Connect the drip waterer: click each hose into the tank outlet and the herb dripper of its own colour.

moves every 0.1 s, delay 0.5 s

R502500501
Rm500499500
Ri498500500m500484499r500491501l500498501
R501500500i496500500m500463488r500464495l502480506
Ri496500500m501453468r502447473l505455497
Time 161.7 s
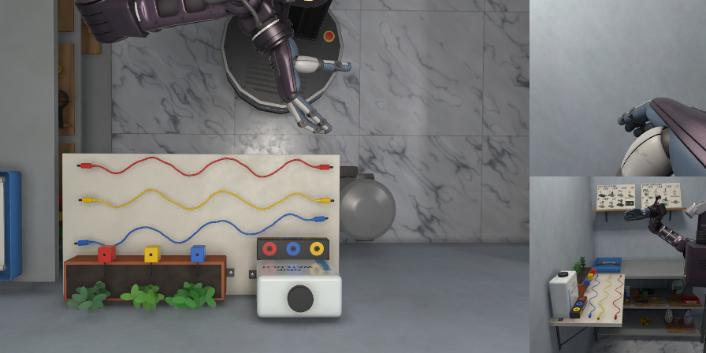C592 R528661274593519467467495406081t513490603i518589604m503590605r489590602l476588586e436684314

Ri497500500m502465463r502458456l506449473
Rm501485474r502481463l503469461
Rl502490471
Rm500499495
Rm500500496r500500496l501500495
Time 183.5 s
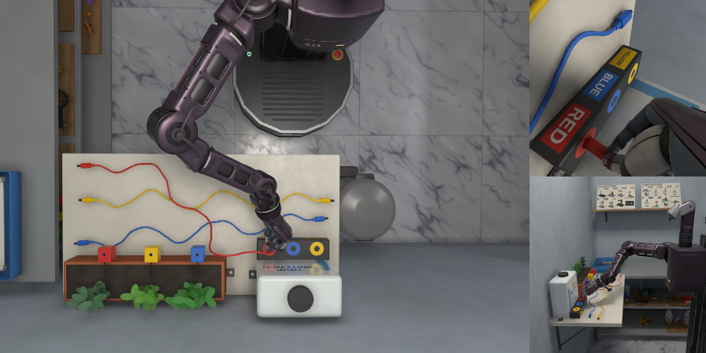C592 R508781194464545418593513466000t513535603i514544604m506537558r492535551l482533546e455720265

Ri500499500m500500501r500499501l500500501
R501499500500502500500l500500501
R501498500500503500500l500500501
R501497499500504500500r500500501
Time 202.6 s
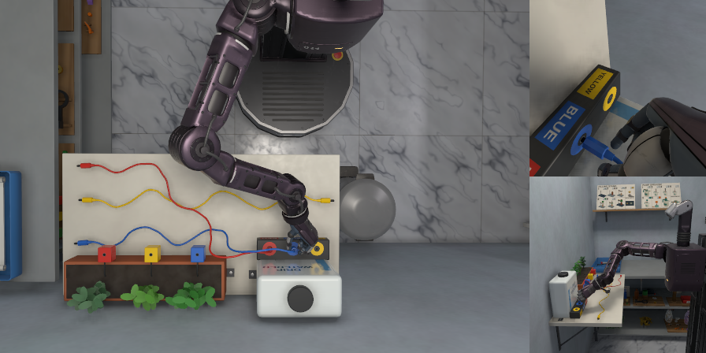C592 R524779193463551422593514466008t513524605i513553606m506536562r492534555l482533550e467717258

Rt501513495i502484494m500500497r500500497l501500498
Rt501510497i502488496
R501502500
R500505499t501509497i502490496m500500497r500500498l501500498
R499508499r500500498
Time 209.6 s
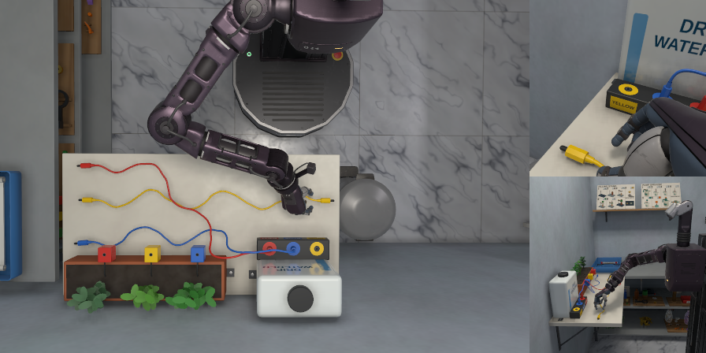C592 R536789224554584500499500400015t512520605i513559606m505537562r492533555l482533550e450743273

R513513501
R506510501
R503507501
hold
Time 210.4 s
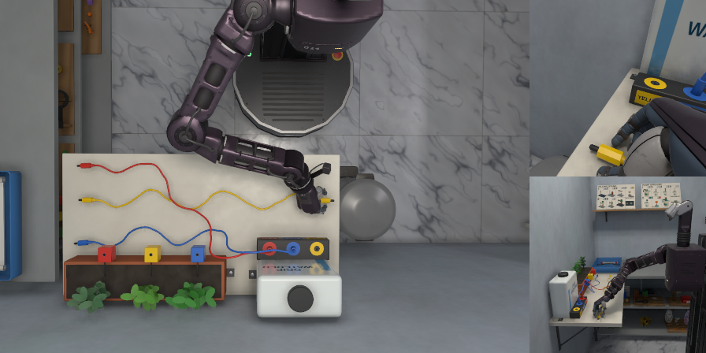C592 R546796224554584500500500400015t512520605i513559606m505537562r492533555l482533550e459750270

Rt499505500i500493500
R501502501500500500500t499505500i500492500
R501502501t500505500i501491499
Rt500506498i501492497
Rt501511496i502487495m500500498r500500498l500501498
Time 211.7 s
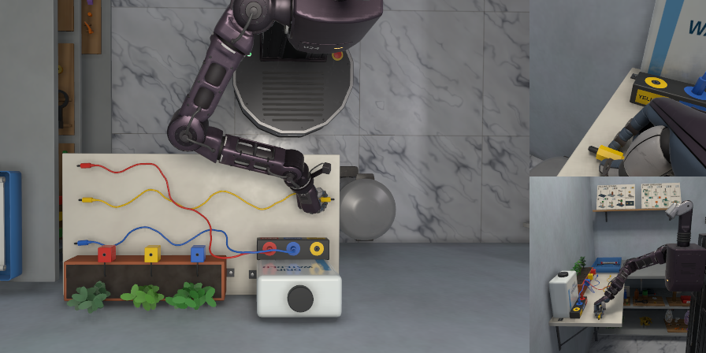C592 R546797224555584500500500400003t513528605i514549606m505537560r492533553l483533548e459750270

R501491499494495508500t501517494i503483493m500500498r500501498e502488493
R502486499492493511500t501511496i502489496m500500498l500501499e503483490
R502483498491492513500t501510497i502491497e505481489
R502483498490491513500m500501498r499501499l500501499e505482490
R502484498490491513500m500501499
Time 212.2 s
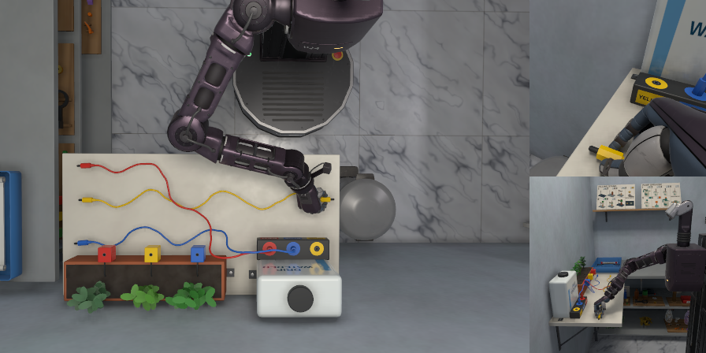C592 R546796224552585500502499400003t513528604i513549606m505537555r492533550l482533545e459749269

R502484498491491514500l500501499
R502485498491491514500
R502486497491491514500r500501499
R501488496491491513500
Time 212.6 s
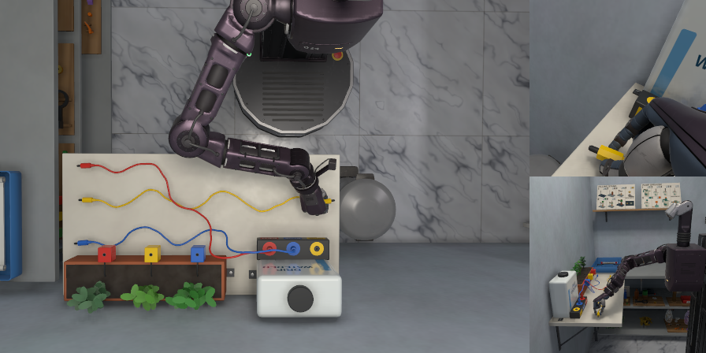C592 R546791223539592495512489401004t513527604i514550606m505537554r492534548l482534544e461744266

R501489494491491513500
R500490493490491513500
R500491492490492514500
R500492491491492514500e509484494
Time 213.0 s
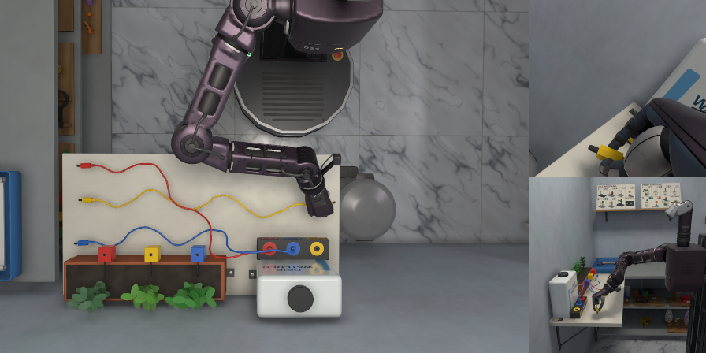C592 R546785222522597485529479406004t513527604i514550606m505538553r491535548l482535543e463737262

R500493490491491513500e508484495
R499495490491491513500
R499496489490491513500
R499496488490491513500
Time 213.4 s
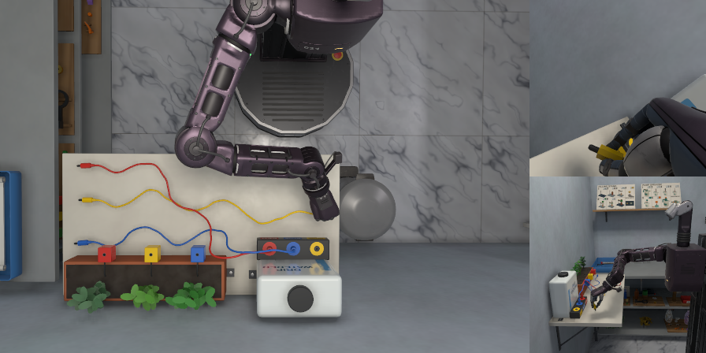C592 R545781218506596474545474414004t513527604i514550606m505538553r491536547l482535543e466731260

R499497488491492514500
R499497487491492514500
R500497488491491513500
R499498487490491513500
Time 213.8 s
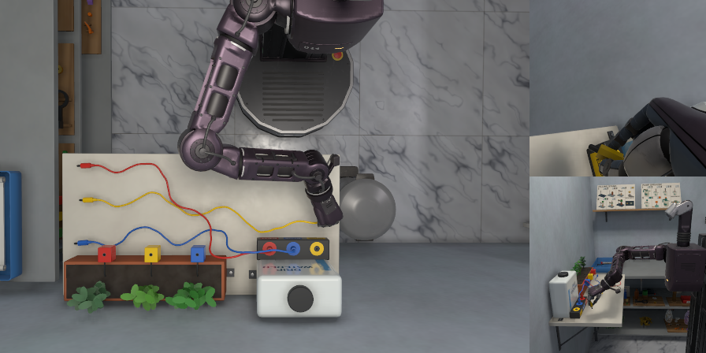C592 R544778213491592461560474425004t513527604i514550606m505538553r491536547l482535543e469725258

R499499487490491513500e506491497
R499499487491491513500
R499499487491491513500
R499500487490491514500
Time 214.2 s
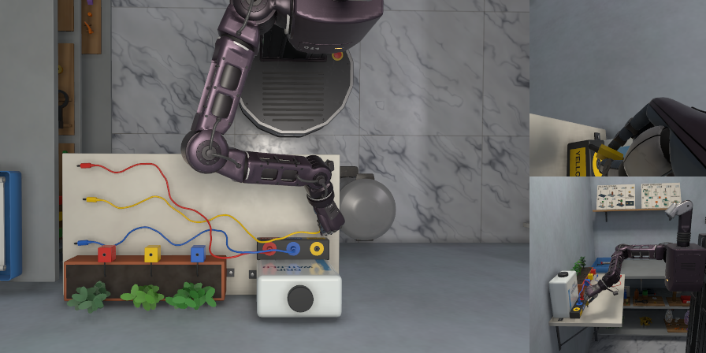C592 R543777207480583447574478436004t514527604i514550606m505538553r491536547l482535543e472721256

R499501487490492514500
R499503488491492513500
R499507488492492512500
R500509492494494509500
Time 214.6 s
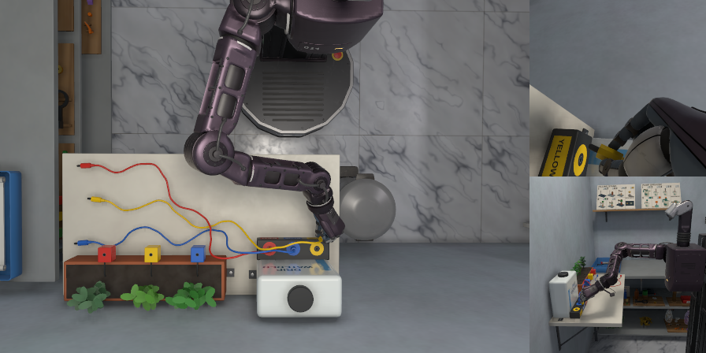C592 R542776201473570434585485450004t514527604i514550606m505538553r491536547l482535543e474718255

R500509497
R501506500
R501503501
hold
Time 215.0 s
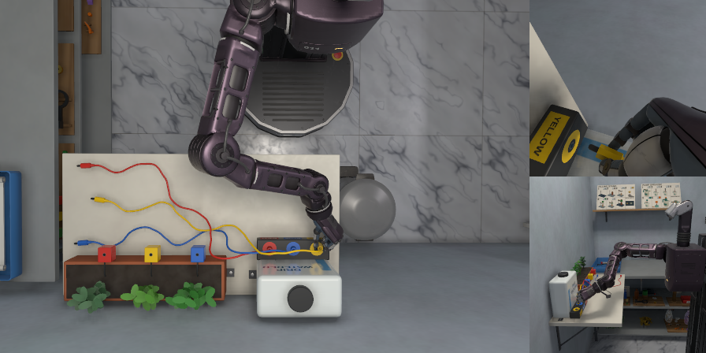C592 R541776195470554422592496462004t514527604i514550606m505538553r491536547l482535543e477718255

hold
hold
hold
R501500501499500499500
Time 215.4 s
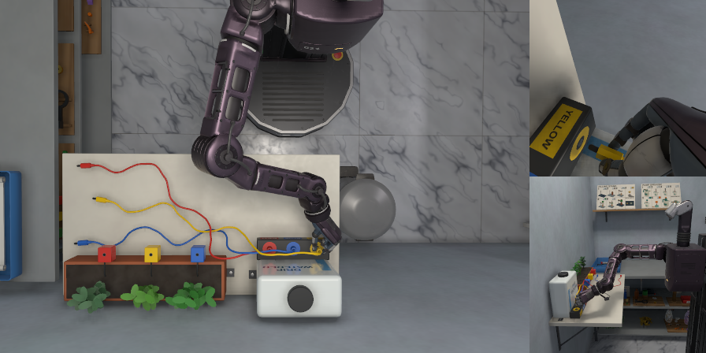C592 R541780193470550419594500465004t514527604i514550606m505538553r491536547l482535543e478720254

R500502501
R500503501499500499500
R501503501
R501504501
R501504501
R501504501e501501500
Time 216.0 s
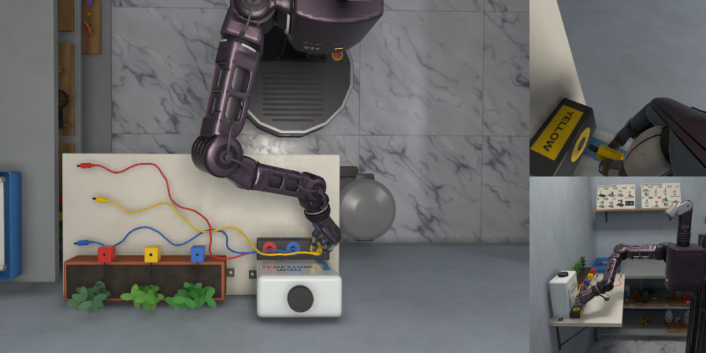C592 R541780193470550418594499465004t514527604i514550606m505538553r491536547l482535543e478721254

R501504501e504501499
hold
Rt502510497
Rt502512497i501488496
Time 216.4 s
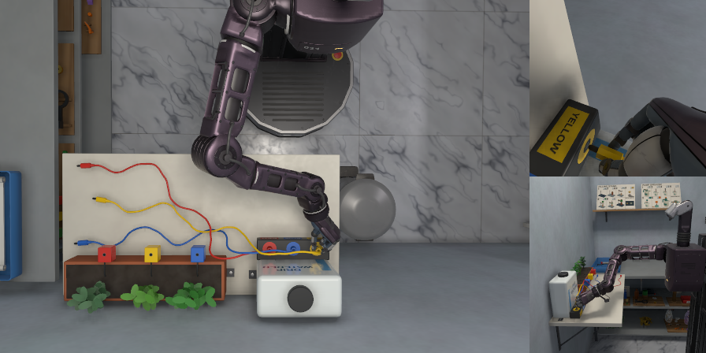C592 R541782193471549418594498465004t514527604i514550606m505538553r491536547l482535543e478723254

R501501501t502514496i501486495
Rt502516495i502485494r500501500
Rt502517493i503483493
Rt503522491i504479490
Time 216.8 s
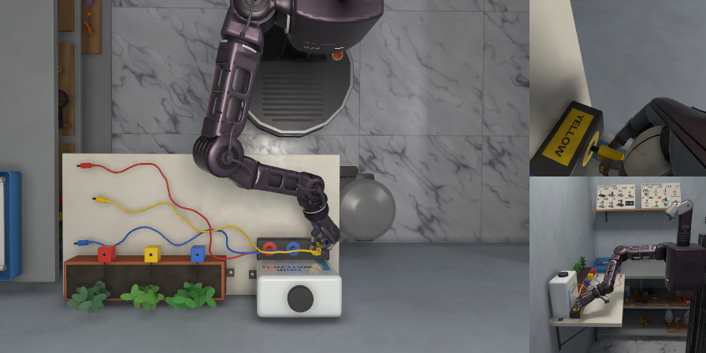C592 R541783193471549418594498465004t513527604i514550606m505538553r491536547l482535543e479723254

R500502501t503524490i504477489
R500504500
R500507500i504477489
R500508501
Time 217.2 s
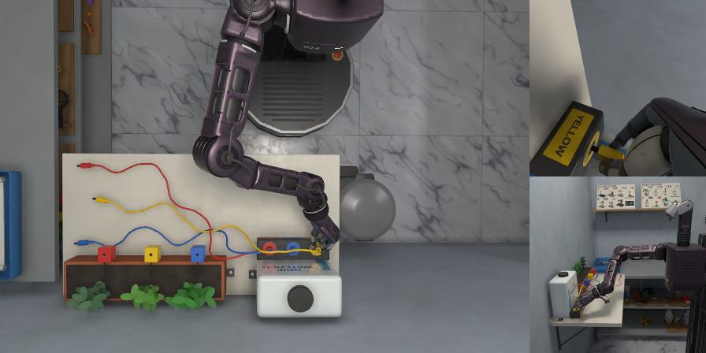C592 R541783193471549418594498465004t514528605i513550606m505538553r491536547l482535543e479723254

hold
hold
R500502500
R500500500
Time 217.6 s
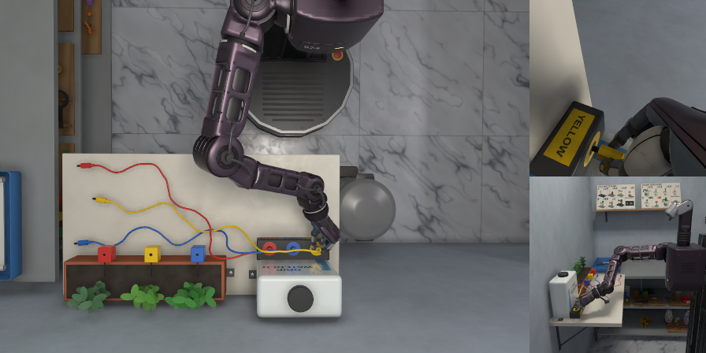C592 R541783193471549418594498465003t513528604i514549606m505538553r491536547l482535543e479724254

hold
hold
hold
hold
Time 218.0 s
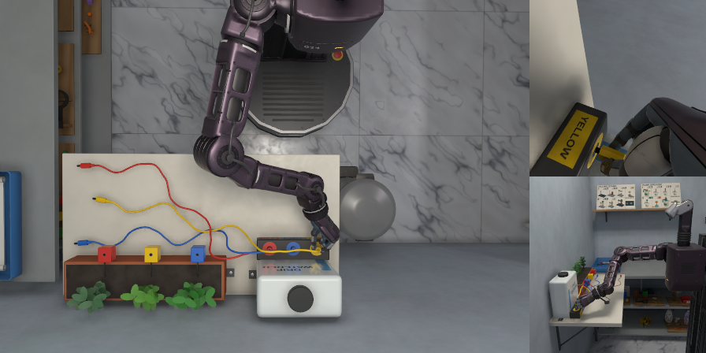C592 R541784193471549418594498465003t512528604i513549606m505538553r491536547l482535543e479725254

Rt502512496i502488496
R501500501t499500500i500499500
Rt500498500i500502500
Rt500496500i500504500
Rt500495499i499506499m500500502r500500501l500500501
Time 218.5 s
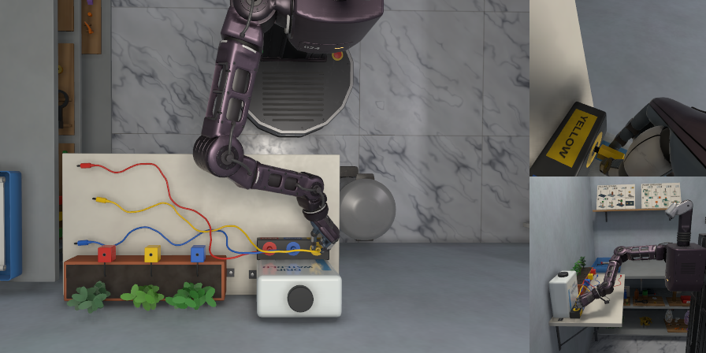C592 R541784193471549418594498465003t513528604i513549606m505538553r491536547l482535543e479724254

Rt500495500m500501503r500498505l501497503
Rt500498500i500503500m500499504r500499503l500499503
Rm500499506r500498505l501498503
R501499501t500501500i500499500r500499504l500500504
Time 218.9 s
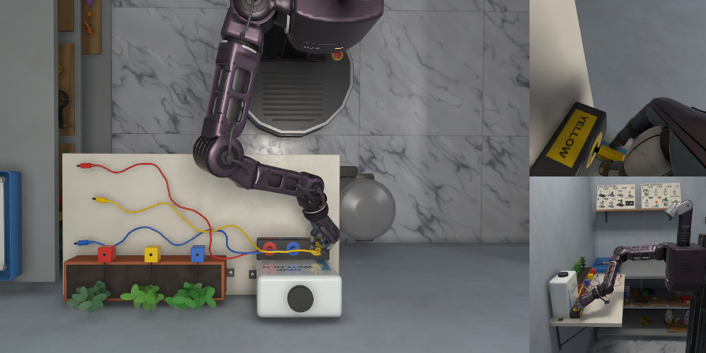C592 R541784193471549418594498465007t513526605i513551606m505538553r491536547l482535543e479724254

Ri500499500m500501503r500499504
R501496501500500502500m500500502r500500502
R501493501501499505500r500500501l500500501
R501491502502499508500l500500501
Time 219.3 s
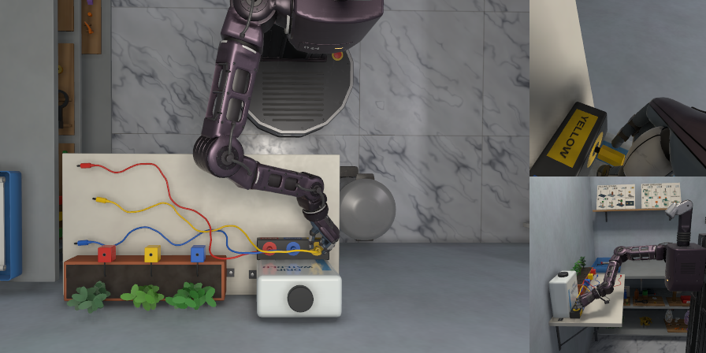C592 R541784193471549418594498465014t513521604i513557605m505537556r492535551l482533545e479724254

R501489502503500509500m500500501
R501490502503500508500m500500501
R501493501502500505500
R502496501501500503500
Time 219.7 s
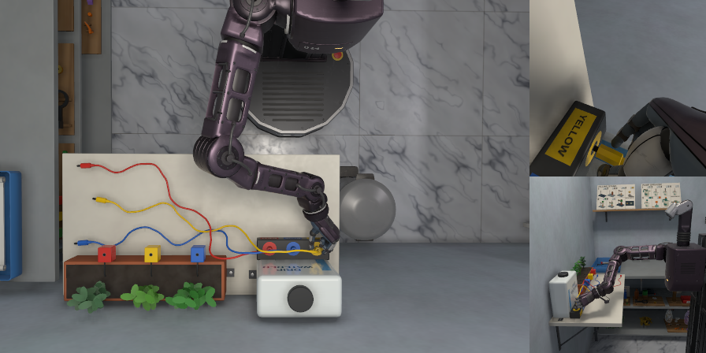C592 R540783193470549418594500466013t513522604i513557606m505537561r492534555l482533549e479724254

hold
hold
hold
hold
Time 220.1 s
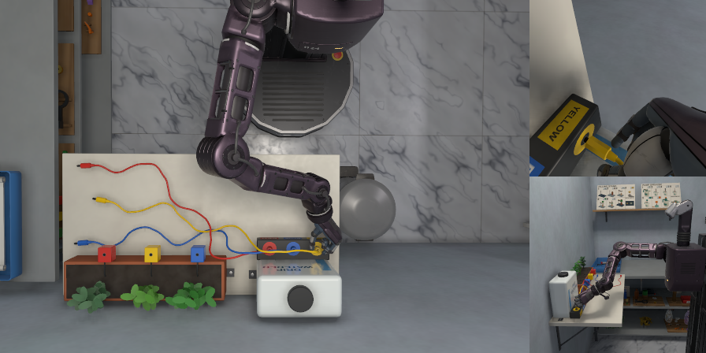C592 R540780193465548420593512467012t513522604i513556606m505537562r492534555l482533550e482716253

hold
hold
R501500502
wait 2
R500499501
hold
Rt499504500i500494500
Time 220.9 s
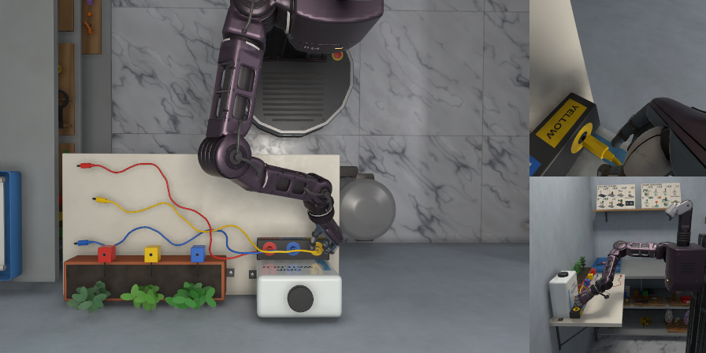C592 R540779193464548420593514466012t513522604i513556606m505537562r492534555l482533550e483715253

R500499502
R499499502t500504500i501494500
Rt501504500i501494500
Rt500504500
R501500501t500504500
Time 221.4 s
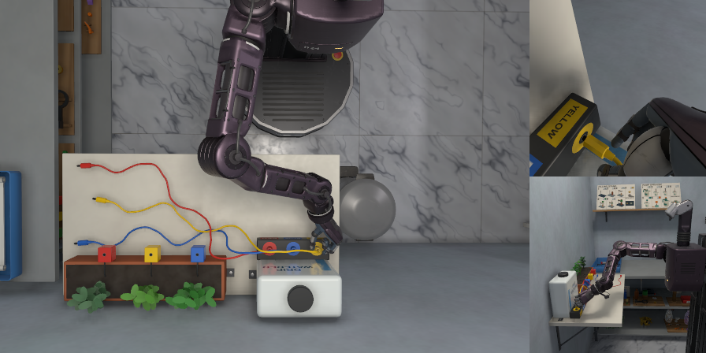C592 R540779193464548420593514466012t513522604i513556606m505537562r492534555l482533550e483715253

Rt500501500i500496499
Rt500505498i501490497m500500499
R501501500t500502500i500498499m500500501
R502503499
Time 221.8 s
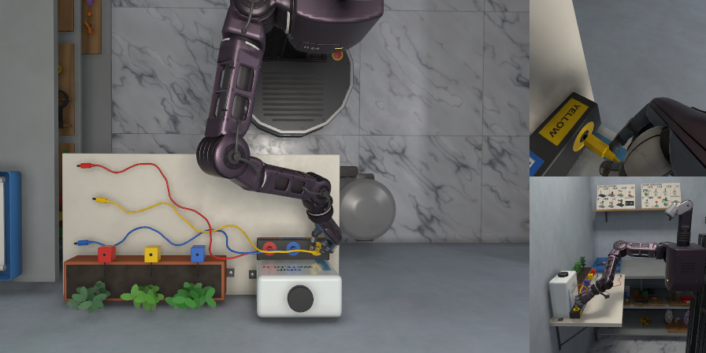C592 R540779193464548420593514466005t513527604i513550606m505537562r492534555l482533550e482715253

R501505499t500504499i501494498m499500500
R500508499t501510497i502487496m500500497r500500498l501500498
R499511500t502515494i503483493
R498513500t502514495i503484494m500500497r500500497
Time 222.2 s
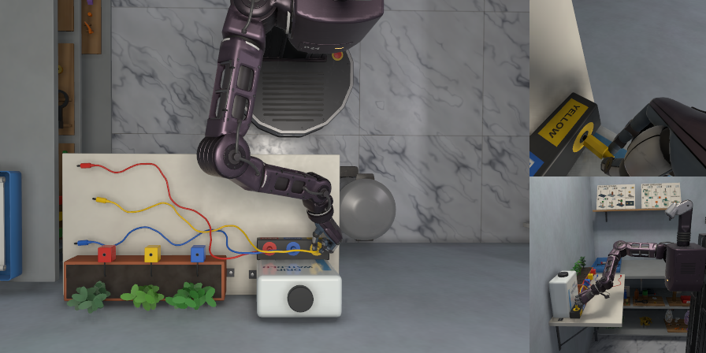C592 R540779193464548420593514467000t513530604i513547606m505537562r492534555l482533550e482715253

R496516499t502510497i502489496m500500497l500500498
R495517498t501507498i501492497r500500498e495516501
R495518498m500500497r500500498l500500498
Rt502505498i501494498r500500498
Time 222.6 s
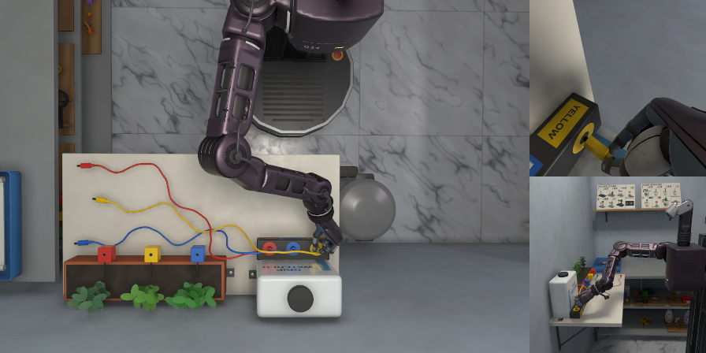C592 R540780193464548420593514466000t512530604i514546605m505537562r492534555l482533549e483716253

Rt502502500i501495499r500501499l500501499
Ri501496499m500500501
Ri501495499
Rt501500500i501496499l500500501
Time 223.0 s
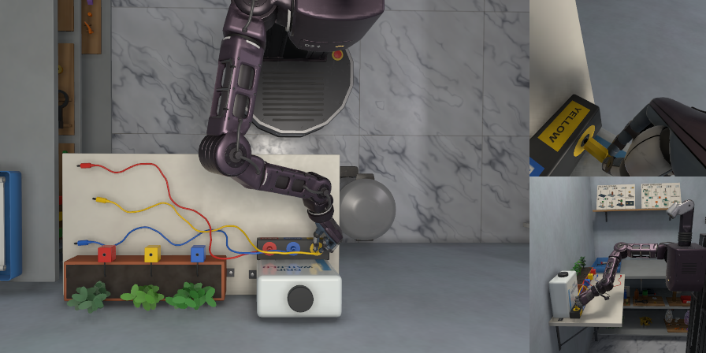C592 R541780193464546419593513466000t511530604i514545605m505537558r492534552l482533547e482719253

R495504496m500500501r500500501
R498502498t500497500i500500499m500500502r500500502l500500501
R501500500t500493501i499507500m500500504r500500503l501499502
R501499501t500491501i499511500m500500504r500499504l500499503
